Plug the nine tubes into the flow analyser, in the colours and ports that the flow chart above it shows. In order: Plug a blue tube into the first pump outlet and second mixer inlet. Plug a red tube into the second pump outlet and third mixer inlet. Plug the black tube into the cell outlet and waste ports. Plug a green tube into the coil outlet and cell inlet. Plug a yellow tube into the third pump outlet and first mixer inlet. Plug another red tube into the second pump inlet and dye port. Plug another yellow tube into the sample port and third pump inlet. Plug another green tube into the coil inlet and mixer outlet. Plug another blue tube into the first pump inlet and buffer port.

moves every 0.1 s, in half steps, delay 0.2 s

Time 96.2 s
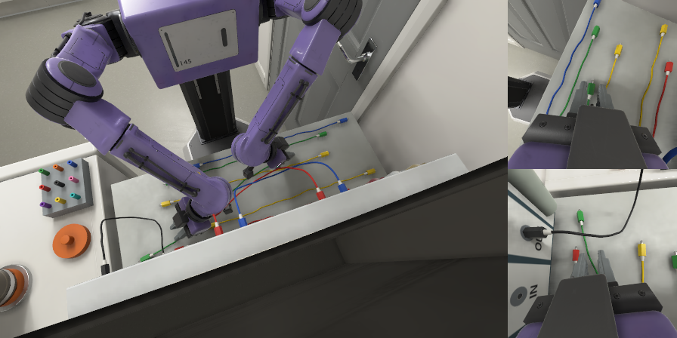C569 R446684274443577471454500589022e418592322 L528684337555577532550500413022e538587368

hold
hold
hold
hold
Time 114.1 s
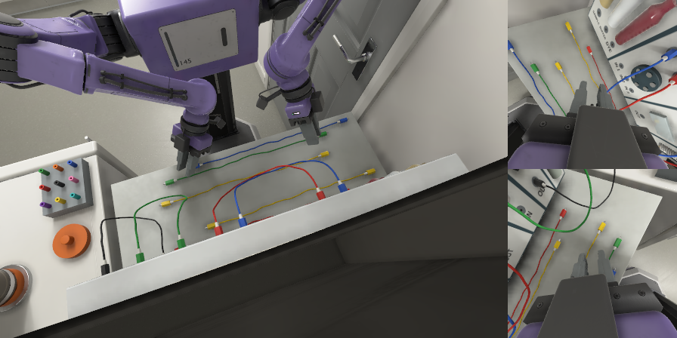C569 R453671313467579449421507561022e406579328 L545648329544582464472475407023e562567412

R528548451502534503500 L619570505515462490500
R532534438502532503500 L617574495516462492500
R536522425502532503500 L617576487516462492500
R537508415502532503500 L613578481515462490500
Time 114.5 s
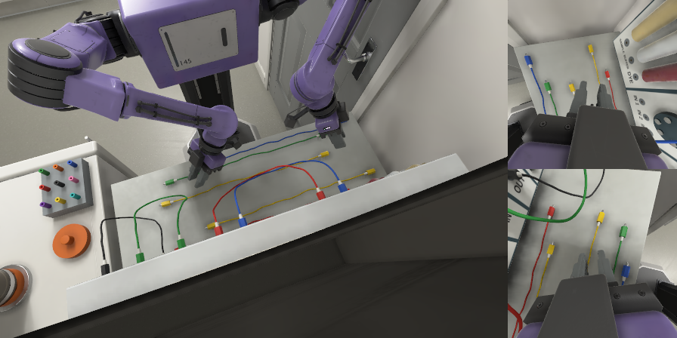C569 R458681307455579458435504576022e417588324 L565659331554582482492484402023e564571405

R538500410502534503500 L607578475515462490500
R537496408500534504500 L598578471515462490500
R534500412500532504500 L586574467515466490500
R529508425500528504500 L565568468514470491500
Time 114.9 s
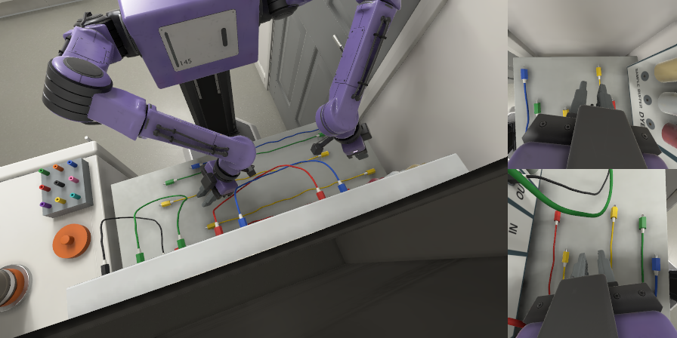C569 R465682293446578469452501588022e427595324 L584672328559580503514493401023e564580391

R521514444501522502500 L544556472510478494500
L523534483505486497500
R504504488 L507514493
R499498498498500501500
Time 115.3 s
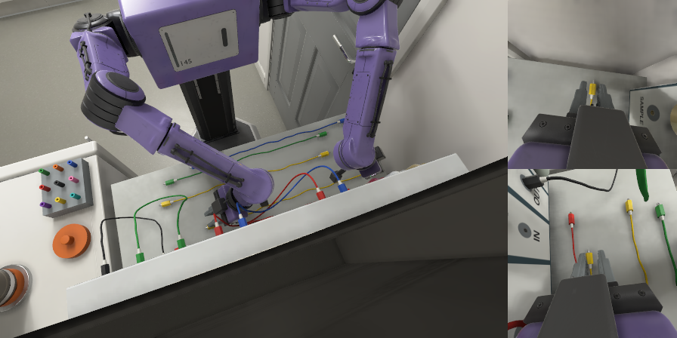C569 R470684281439577479467499594022e436604325 L595684323561577520531500405023e562592379

hold
hold
hold
R497520499 L497518499
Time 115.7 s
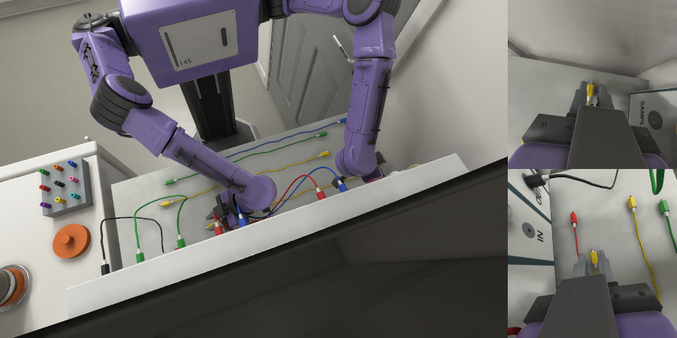C569 R470684280439576479468500595022e436605325 L595684323561577521532500405023e562592379

R494538499 L496534500500498500500
R494548499 L494544502
R498540497 L497538499
R499528498 L499528498
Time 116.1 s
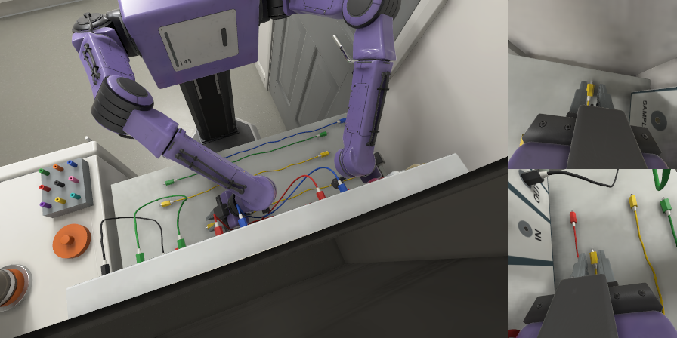C569 R469688280439576479468500595022e436608324 L595688323561577521533500406023e562595377

R500514500 L500514500
hold
R500502500
L500502500
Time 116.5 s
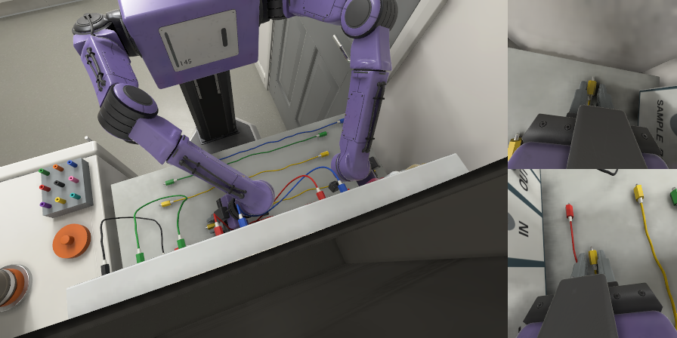C569 R469692280439576479468500595022e437610324 L595692323560577521533500406023e562597376

R500502500502502499487 L500502500500500500487
hold
hold
R500502500500500500500
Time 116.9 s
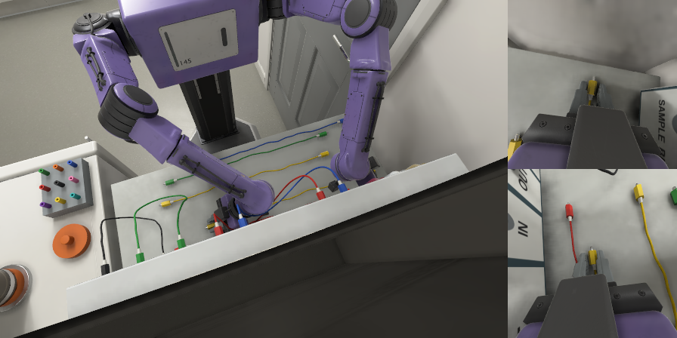C569 R469692280439577479468500595014e437610324 L595692323560577521533500406015e562597376

R499492503499496498494 L498488501500502500500
R498470508498492497500 L496466505500508500494
R492456521497484492500 L483446518500516500500
R486458545495474489500 L462438538500528500500
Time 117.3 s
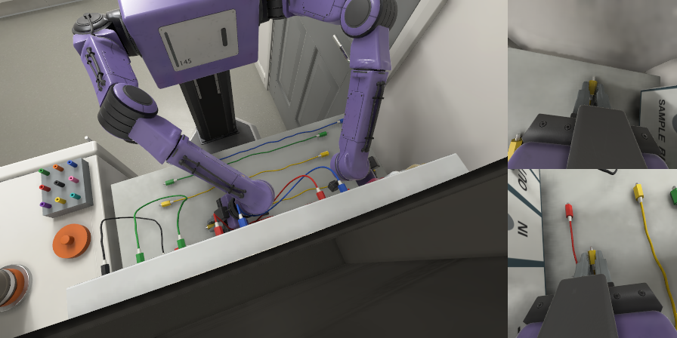C569 R469691280440577478466501594014e436608324 L595691323561577520532500405015e562596377

R480472569493464485500 L441442556500536500500
R478484585491458482500 L427450567502542499500
R480488593491456482500 L418456568502544499500
R484488591493456481500 L413458564502544499500
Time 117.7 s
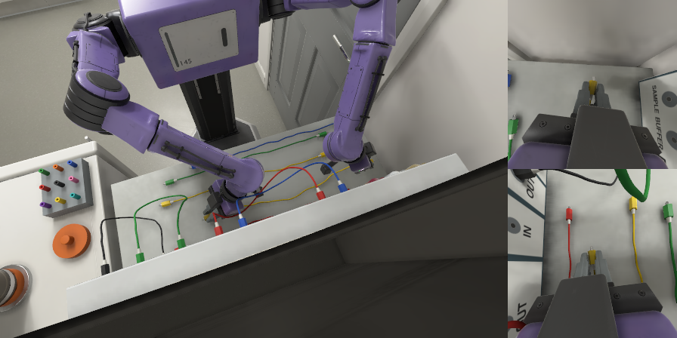C569 R466685289451580465450508586014e424596322 L586681330564577508513500401014e563582387

R491480586494456483500 L411454554500544500500
R497468578493456481500 L409446543501544502500
R505452568491456482500 L409438529501546502500
R512440556491456482500 L411430513500546500500
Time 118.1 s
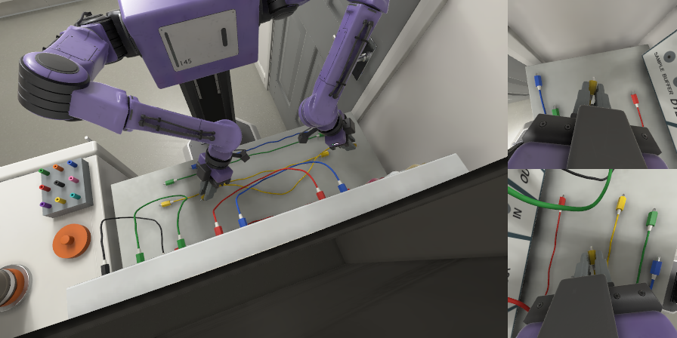C569 R464682304472582451430518569014e412587324 L571673340564576491486500401014e561572399

R522428545491456482500 L413426501500546500500
R530420536491454482500 L414422488500546500500
R538412526491454482500 L416420475502546499500
R541406517491456482500 L417418465500548500500e511496540
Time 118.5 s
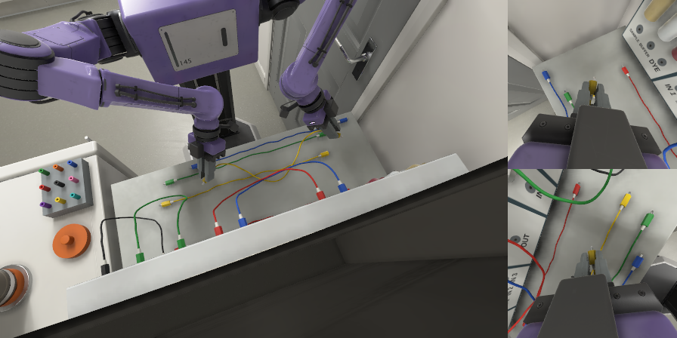C569 R467671313496581442417530548014e402580328 L556661341559577474460500408014e558564410

R546404506491456482500 L420418456500548500500e535518525
R553402497491456482500 L422420448500548500500e550534511
R559404489491454482500 L427422437500548500500e532526494
R566406477491456482500 L428426427500548500500
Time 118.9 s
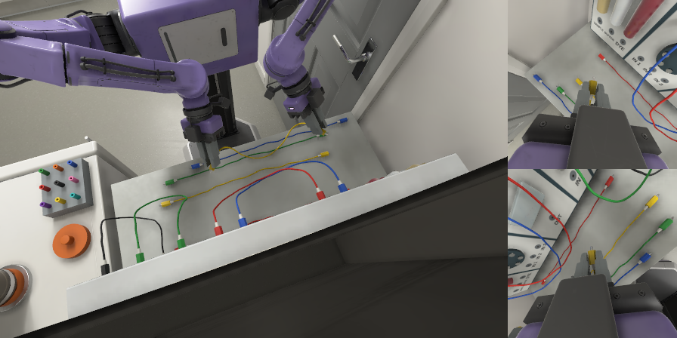C569 R475655315520577440412541523014e390576332 L542647335549576459436500423014e562565415

R570410461490456480500 L428432413498546501500
R575418443490458480500 L429444398500546500500
R579436422491462482500 L435460382498542501500
R580456402493466485500e509542466 L447476370500536500500
